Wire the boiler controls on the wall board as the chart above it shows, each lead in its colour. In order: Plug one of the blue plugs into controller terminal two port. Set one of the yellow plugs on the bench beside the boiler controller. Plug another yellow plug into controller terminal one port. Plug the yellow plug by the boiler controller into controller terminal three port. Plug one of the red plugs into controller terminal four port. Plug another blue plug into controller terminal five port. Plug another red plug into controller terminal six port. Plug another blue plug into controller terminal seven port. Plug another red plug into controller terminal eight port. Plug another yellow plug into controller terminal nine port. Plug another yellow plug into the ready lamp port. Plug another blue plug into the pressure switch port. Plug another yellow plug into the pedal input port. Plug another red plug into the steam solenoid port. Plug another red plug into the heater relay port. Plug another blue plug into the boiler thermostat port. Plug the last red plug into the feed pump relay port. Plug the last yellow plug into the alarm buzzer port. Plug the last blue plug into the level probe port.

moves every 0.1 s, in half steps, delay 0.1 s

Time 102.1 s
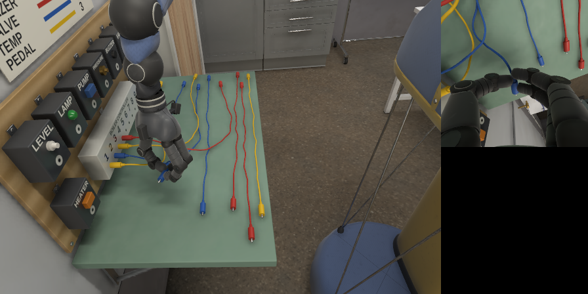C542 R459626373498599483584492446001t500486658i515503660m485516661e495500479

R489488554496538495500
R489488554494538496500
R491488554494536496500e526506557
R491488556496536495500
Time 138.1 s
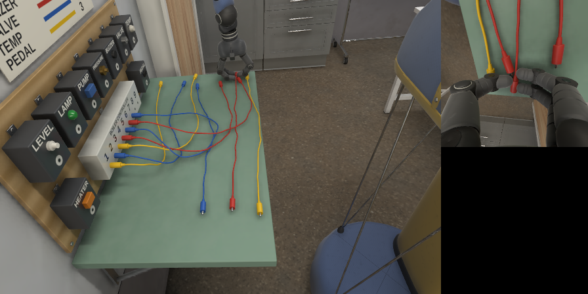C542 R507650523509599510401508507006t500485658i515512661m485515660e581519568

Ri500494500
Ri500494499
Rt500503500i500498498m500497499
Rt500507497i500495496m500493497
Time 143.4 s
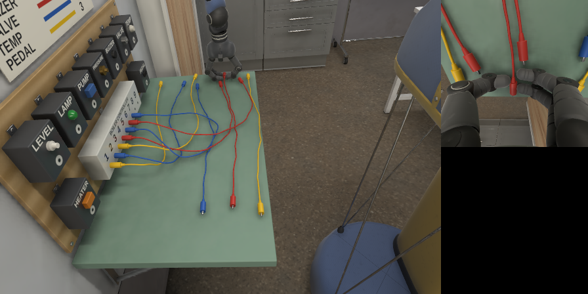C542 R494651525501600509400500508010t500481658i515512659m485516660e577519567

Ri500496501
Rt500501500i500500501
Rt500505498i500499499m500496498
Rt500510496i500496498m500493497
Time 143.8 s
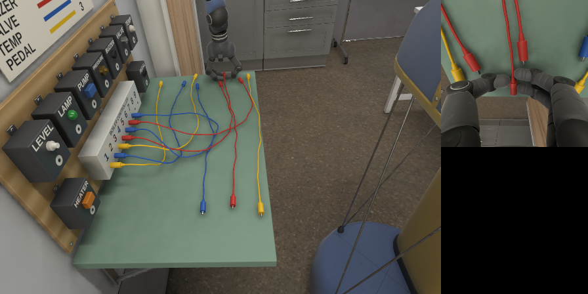C542 R494651525501600509400500508009t500481658i515508659m485516660e577519567

Rt500512494i500493496m500490495
Ri500493497
Rt500508496m500491497
Rt500506497i500497499m500493497
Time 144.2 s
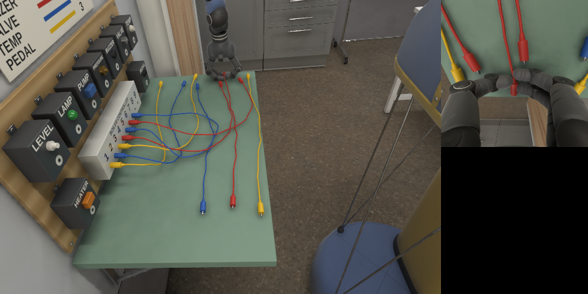C542 R494651525501600510400501509002t500486657i515506658m485515659e577519567

Rt500507497i500496499m500492497
Rt500509496i500495498m500491496
Rt500510495i500494497m500490496
R501494497i500493496m500489495
R501484497t500510494
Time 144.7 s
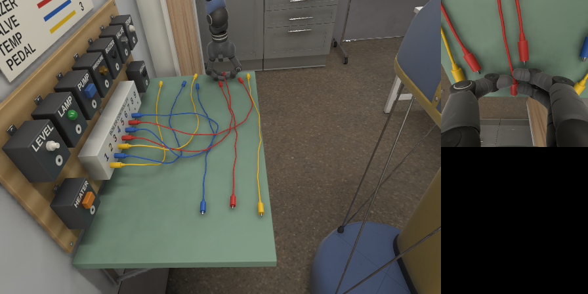C542 R494651525501600510400501508002t500486657i515506658m485515660e577519567

R502474499t500509495i500494497m500490495
R502468499t500506497i500497499m500492497
R503468497t500504498i500498500m500494498
R501478497
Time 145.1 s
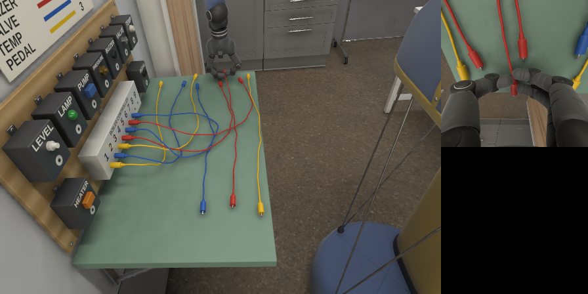C542 R494647525501600510400500509002t500486658i515506658m485515660e578518567

Rt500505498
Rm500493497
R501498497
R503494497t500506497i500496498m500492497
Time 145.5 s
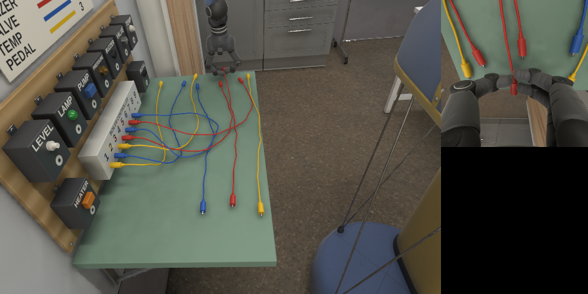C542 R494645525501600510400501508003t500485658i515506659m485515661e578518567

R503476495t500508496i500495497m500491496e501488502
R499458492501496502500
R488456470501484502500
R476466449499472503500
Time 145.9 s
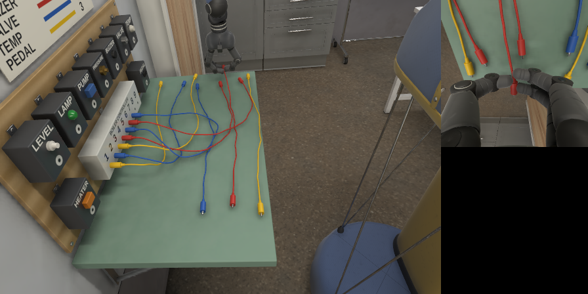C542 R494641524501600510400500507002t500486658i515506659m485515661e579515568

R466476436497464503500m500491496
R464484432497462503500
R466486431497462503500t500509495i500494497m500490495
R468486431495462504500i500495497e465494484
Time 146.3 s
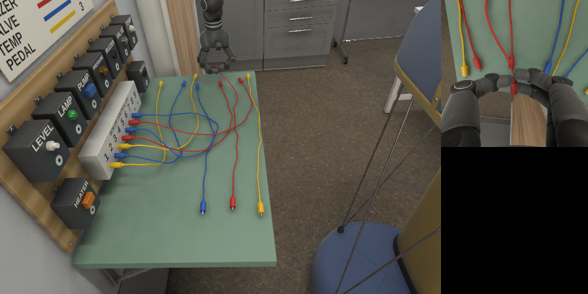C542 R487636512496600508401498483002t500486658i515506659m485515661e572514565

R469486432496462506500t500510495i500494497m500489495e465492482
R467486433496462506500t500512494i500493496m500488494e467494484
R467486433496462506500t500511494
R467486433496462506500t500512493i500492496m500487494
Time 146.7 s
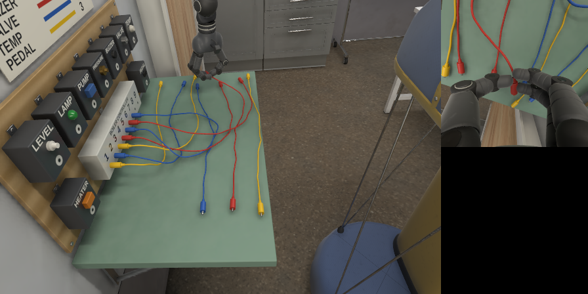C542 R480633498492600503410494456001t500486659i515505659m485515661e564512561

R467486433496462506500t500513492i500491495m500486493
R466488431496462506500
R466486431496462506500e466496480
R467486433496462506500t500515491i500490494m500484492e465494478
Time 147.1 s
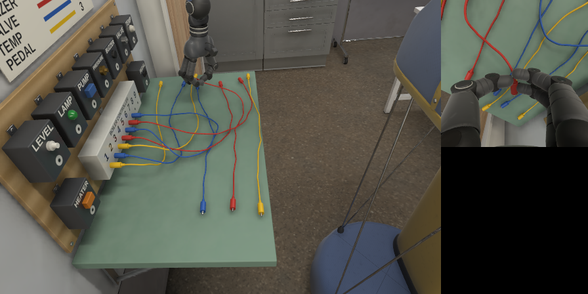C542 R472631484488599498426489433001t500486659i515505659m485515661e556512557

R467486433496462506500t500517489i500489493m500483491e465494478
R467486433494462506500t500514491i500491494m500485492
R467486433494464506500t500511494i500494497m500488495
R468488435496464506500t500509495i500495497m500489495
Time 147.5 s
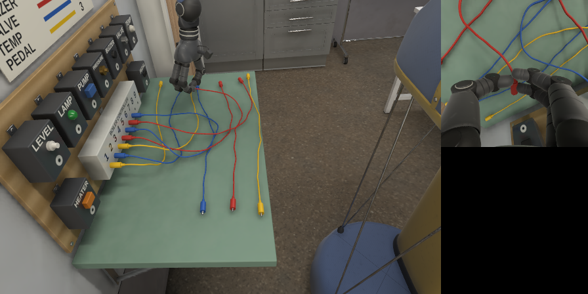C542 R464629470486599491448485416000t500487659i515504659m485514661e548510551

R465484434494462506500m500490495
R464486432494462506500
R465488434494462506500t500511494i500493496m500488494e462494469
R461488435494464506500t500509495i500495497m500489495e461494467
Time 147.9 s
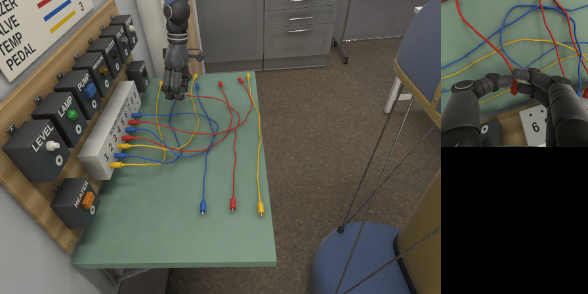C542 R456627456486597483474480406001t500486659i515505660m485515661e540511545

R445494449496472506500t500510494i500494496
R433504464497482503500
R434506480t500509495i500495497
R451508491499498503500t500510494i500494496
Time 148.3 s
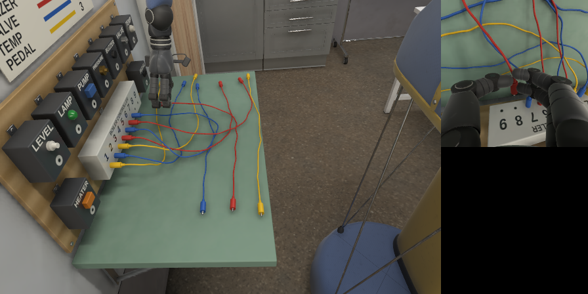C542 R445626445487596477495476403001t500486659i515505660m485515661e530510537

R476502498
R496498499501500502500t500509495i500495497
R502496499
hold
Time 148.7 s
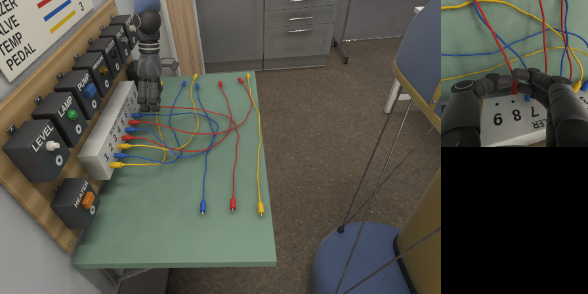C542 R438628444487596476496475403001t500486659i515505660m485515661e527511533

hold
hold
hold
R493498498500506500500
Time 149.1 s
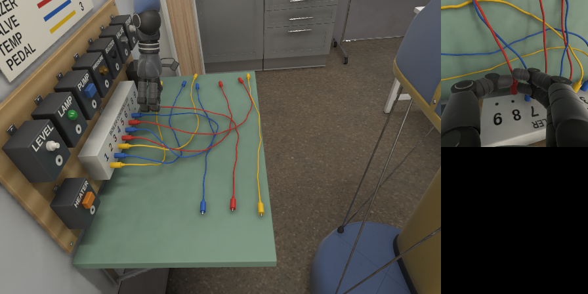C542 R438628444487596476496476403001t500486659i515505660m485514661e526511533

R482498498500510500500
R476498498500508500500
R476498498
R480498498501502502500
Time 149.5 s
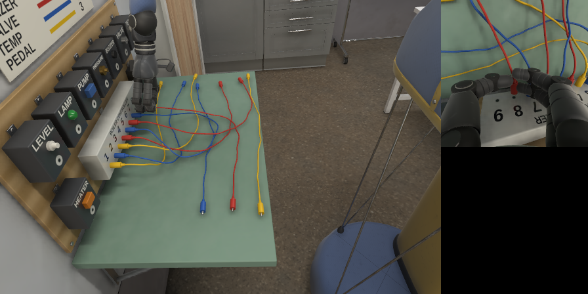C542 R433628444486596477492475403001t500486659i515505660m485514661e525512532

R483496499
R483496499t500510494i500494496
R478496499t500512493i500493496m500487494
Rt500513492i500491495m500486493
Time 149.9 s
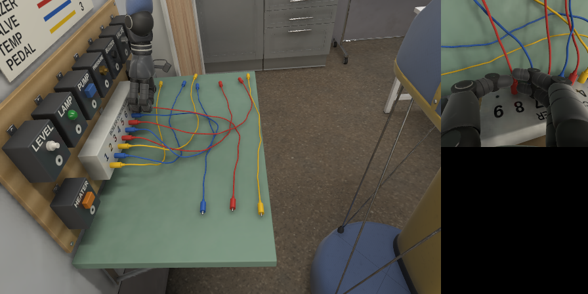C542 R431628445485596477491476403001t500486659i515505660m485515662e523513530

Rt500515491i500490494m500484492
Rt500517489i500489493m500483491
Rt500518488i500488492m500482490
hold
R497496497t500512492i500495495m500488493
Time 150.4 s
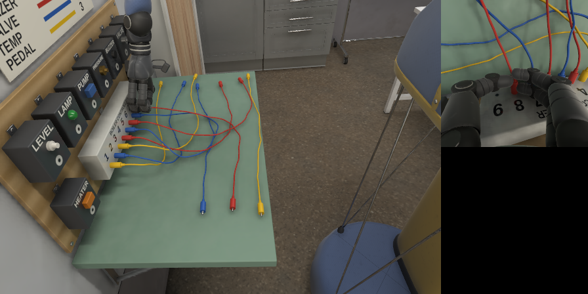C542 R430628444485596477491476403000t500486659i515504659m485515661e523513529

R501496497t500500498i500507499m500498497
R502498499t500492500i500514501m500506499
R503498501t500491500i500516501m500507499
R503496501t500491502i500513502m500506500
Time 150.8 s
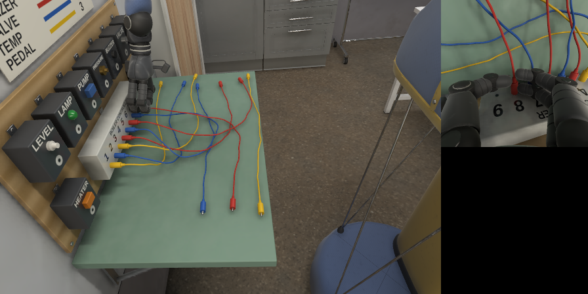C542 R430629444485596477491476403011t500482658i515513659m485518660e523513530

R507494502t500496500i500506501m500503500
R518488502t500499500i500501500
R532482502t500501500m500499500e517490520
R556468504t500501500i500499500
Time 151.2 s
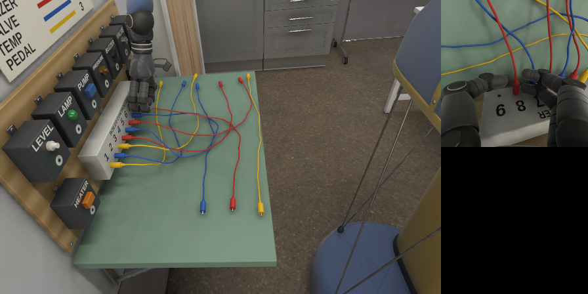C542 R432628446485596477491476403023t500476659i515522660m485522660e524512531

R575456510500502500500t500496500i500504500m500504500
R587462528499510498500
R593476545501520497500e569494559
R591496562501530496500t500499500e575502561
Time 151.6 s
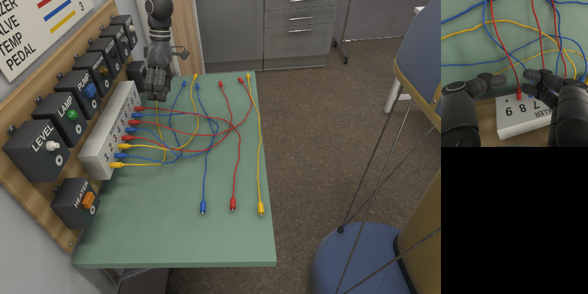C542 R448621450484596478486476404029t500473659i515525660m485525660e534509541

R584506569501536496500e580510562
R581512572503538495500e578514556
R582514574503538497500e581514553
R580514574503538497500e582516550
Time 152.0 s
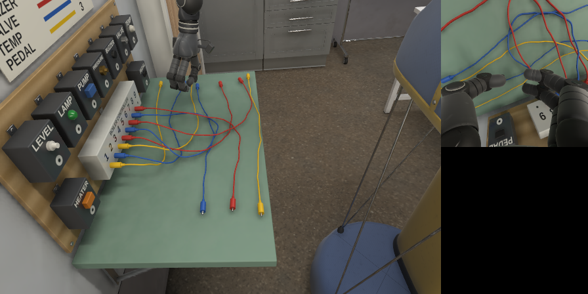C542 R466622465481597484461477411030t500473659i515526660m485526660e551510553

R579512572503538497500e580512545
R581514572503538497500e581512540
R581512572501538497500e587512538
R579510572501538497500
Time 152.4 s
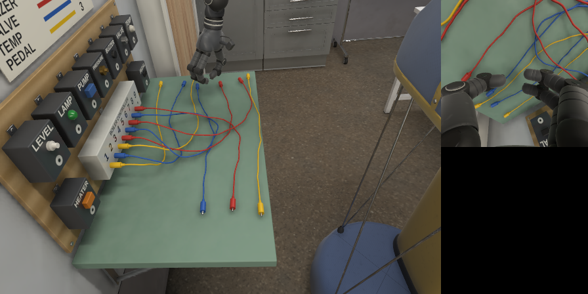C542 R483626481478597491437479425030t500473659i515526660m485526660e569512564

R580512574501538496500
R579512572503538497500
R579512572503540497500
R579512572501540497500e598510522
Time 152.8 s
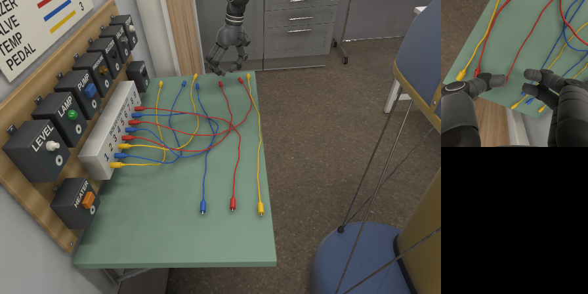C542 R500629497478598498418481446030t500473659i515526660m485526660e589516571

R577514571501538497500
R576522569501536497500
R567530562501532497500
R542536537502520499500
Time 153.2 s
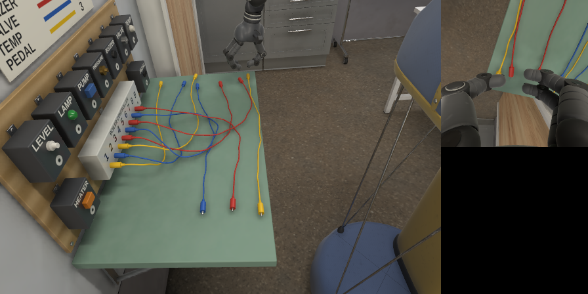C542 R516633513480598504406482471030t500473659i515526660m485526660e610518575

R515538512
R504526499
R501508497
hold
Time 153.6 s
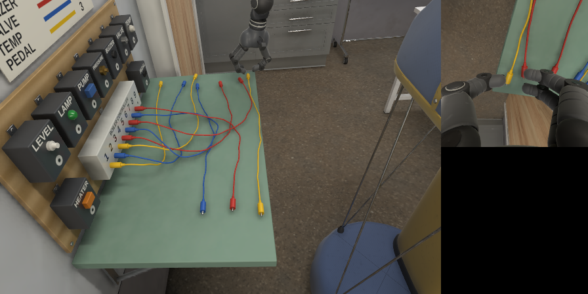C542 R519640516480598506405482476030t500473659i515526660m485526660e614520576

hold
hold
hold
hold
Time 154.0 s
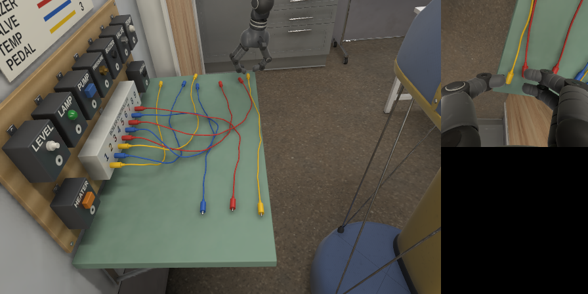C542 R520640516480598506405482476030t500473659i515526660m485526660e615520576

hold
R501512504t500505500i500496500m500496500
R503526508t500503499i500499499m500498499
R503534508t500506497i500496498m500496498
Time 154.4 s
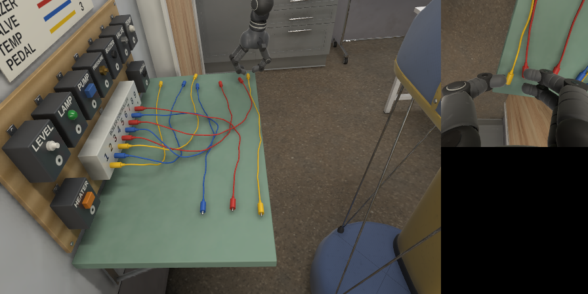C542 R520642517481598506405483476026t500475659i515524660m485524660e615520576

R501534504500500500500t500500499i500499500m500499500
R503530501t500504498i500496499m500496499
R502524499t500507497i500493498m500493498
R503512497t500500501i500499500m500499500
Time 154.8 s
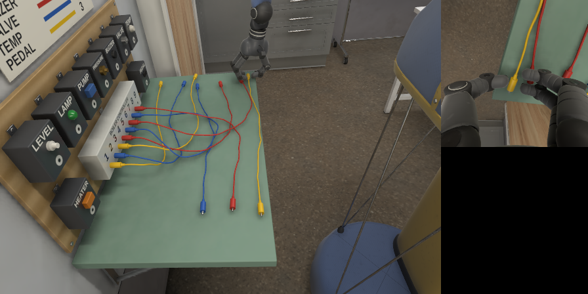C542 R520649518481598506404483476019t500479656i515521659m485521659e613521575

Rt500502500i500498501m500497499
Rt500504499i500497501m500496499
Rt500509496i500494499m500493497
R501500497t500508497i500494499m500493498
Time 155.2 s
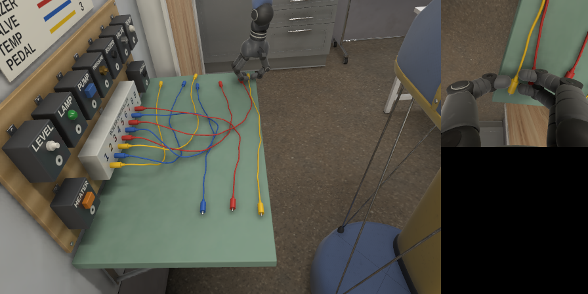C542 R520650518480598506405482476009t500484655i515515657m485516658e613521575

R501500497t500507498i500495500m500493498
Rt500507497i500496500m500491497
Rt500508497i500496500m500490497
Rt500509496i500496499
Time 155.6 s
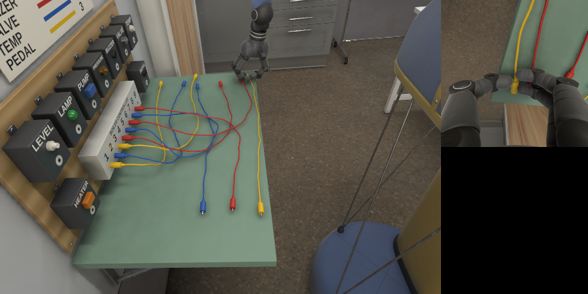C542 R520650518480598506405482476005t500486656i515511656m485516659e613521575

Ri500496499m500489496
R501500497t500509496i500495499
hold
R501494497
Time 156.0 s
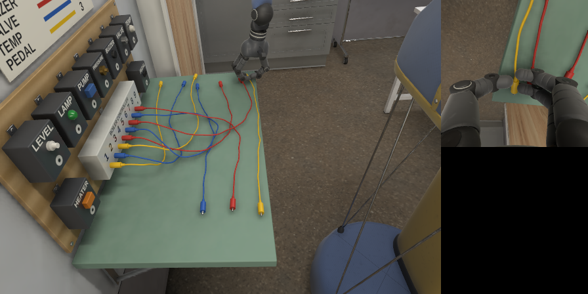C542 R520650518480598506405482476005t500486657i515510657m485516660e613521575

R501484497t500510495i500495498m500488495
R503472497
R503466497t500511493i500494497m500487494
R502472499
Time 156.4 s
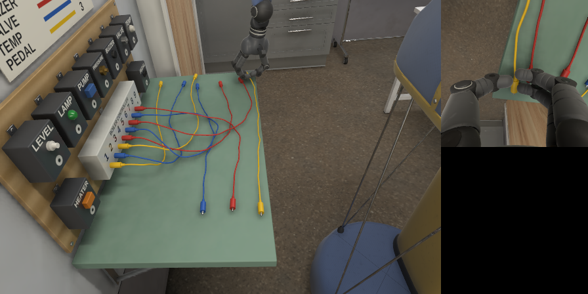C542 R520647518481598506405483476004t500486658i515510658m485516661e614521576

hold
R501494497
hold
hold
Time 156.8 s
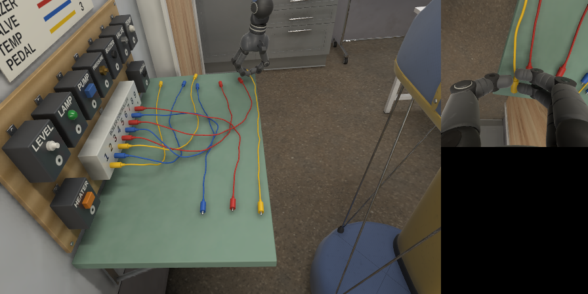C542 R520644518481598506404483476004t500486658i515509658m485516661e615521576

hold
R497498492501504497500
R491498486502510493500
R483500476502518489500e423494490
R478500472501522485500e403488482
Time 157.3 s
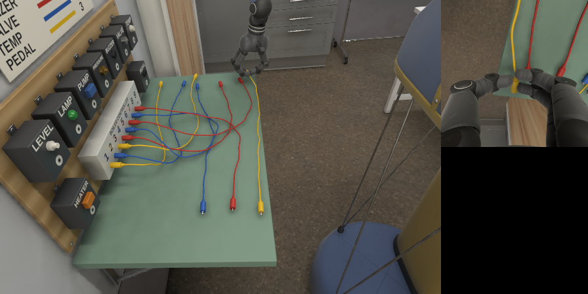C542 R519644517483598507403485479004t500486658i515509658m485516661e610521575

R475500468503524484500
R476502468503526484500
R482506472502522487500
R487510479501516491500
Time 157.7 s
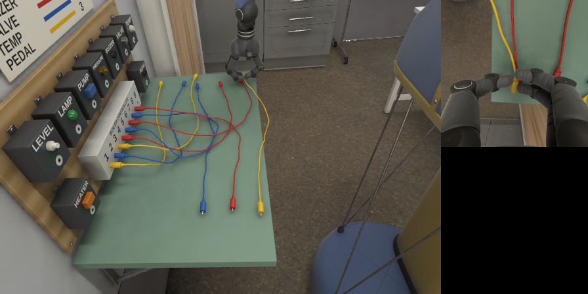C542 R514645511495599510400496496004t500486658i515509658m485516661e589519571

R494514489501508496500
R501518496t500511493
R502510499t500507495i500499499m500492496
Rt500499498i500507501m500500499
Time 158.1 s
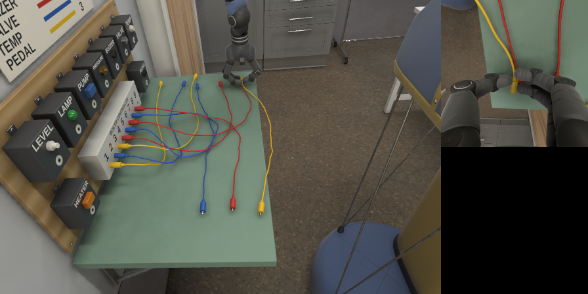C542 R512648509500599511400500504004t500485659i515508657m485515659e581519568

Rt500493500i500512502m500506501
R503506497t500492501i500512502m500507502
Rt500493501i500507502m500509504
Rt500498500m500508505
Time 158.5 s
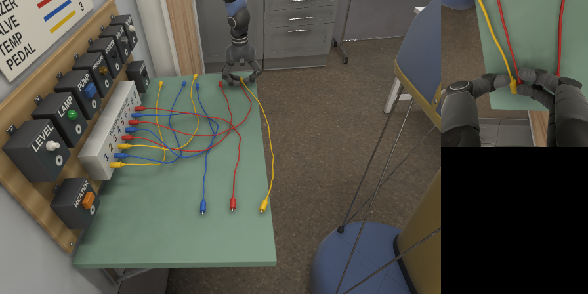C542 R512649509500599511400500504015t500479659i515518659m485516656e581519568

Rm500508506
Rm500507506
R502506499m500507507
R502510499m500508507
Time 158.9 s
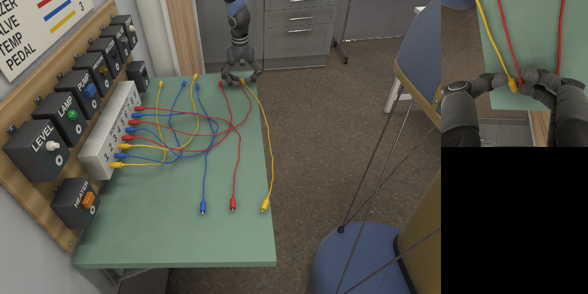C542 R512648509500599511400500504020t500477659i515521660m485519657e581519568

R502514499m500508508
R504516499m500509508
R504516501m500510509
Rt500505500i500496500m500504507
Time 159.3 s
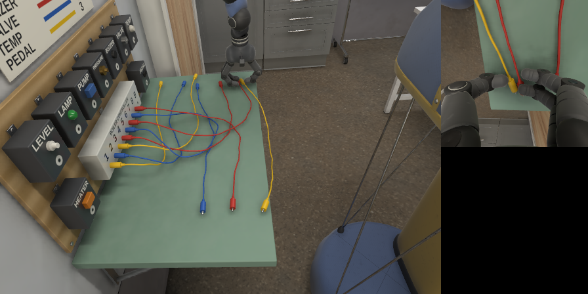C542 R512649509499599512400499504020t500477659i515521660m485518656e581520568

Ri500495500m500501505
Rt500505500i500495500m500500505
Rt500504500i500495500m500500505
Rt500499500i500495500m500501506
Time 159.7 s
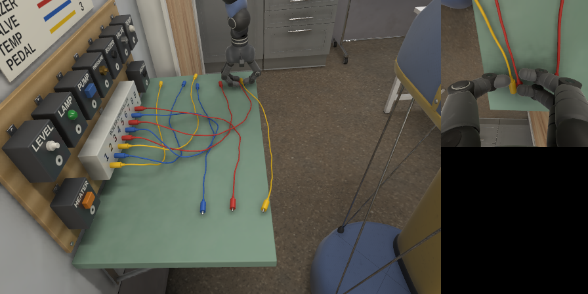C542 R511649509499599512400499504011t500482659i515516660m485514654e581520568

R508512497i500495500
Ri500495499m500502506
Ri500495500m500502507
Ri500496500m500503507
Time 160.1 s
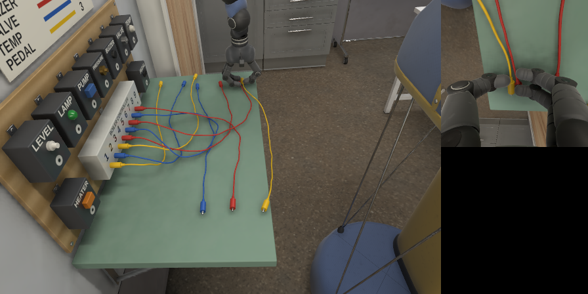C542 R511649509500599512400499504007t500481659i515511660m485510653e581520568

Ri500495500m500503507
Ri500495500
Ri500495500m500503508
hold
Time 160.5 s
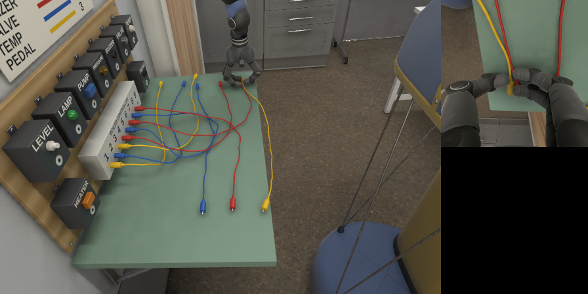C542 R511650509500599511400499504004t500480659i515506661m485507652e580520568

Rm500504508
Rm500504508
Rm500504508
Rm500504508
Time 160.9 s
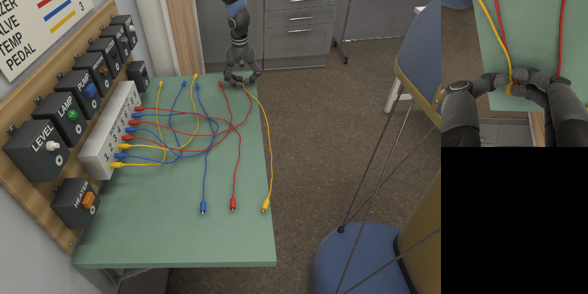C542 R512650509500599511400500504002t500480659i515504661m485503652e580520568

R506508498m500504508
Rm500504508
Rm500504508
R506506498m500504508
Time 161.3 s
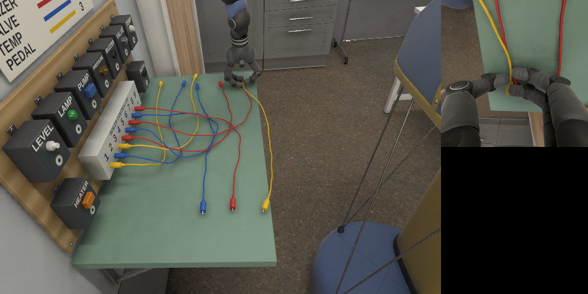C542 R512650509500599511400500504000t500480659i515504661m485499652e580520568

R506496498t500505499i500498498m500508507
R504484499t500509496i500495496m500506505
R502474499t500513494i500491494m500501502
R501470497t500513493i500489493m500496499
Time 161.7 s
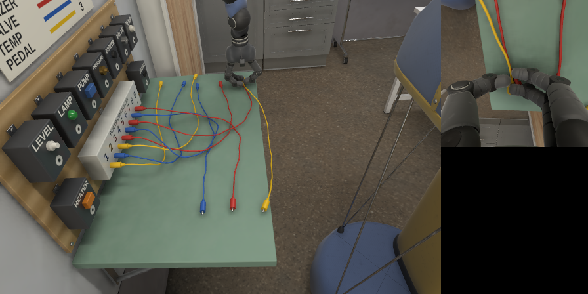C542 R512648509501599511400500504000t500483659i515504661m485502656e581520568

R503478497t500508496i500492495m500496499
Rt500507497
Rm500497499
Rt500508496i500491494
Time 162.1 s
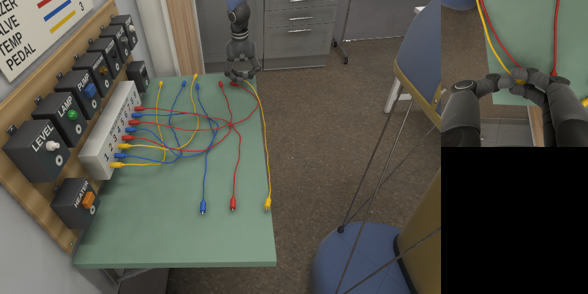C542 R512644509500599511400500504000t500488657i515503660m485501657e582519569

Rm500496498
Rt500509495m500495498
Ri500490493
hold
